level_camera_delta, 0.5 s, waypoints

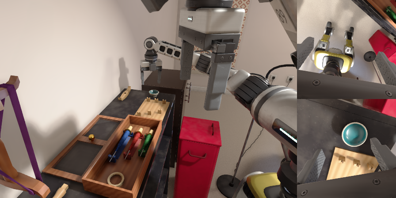R 13 374 917, 0 100 1, 97 0 22, 82. L 84 123 283, 0 100 0, -14 0 99, 110. Base. Camera 469, 0 47 88, 100 0 0

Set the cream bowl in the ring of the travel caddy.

R518519503499515500500 L500500500
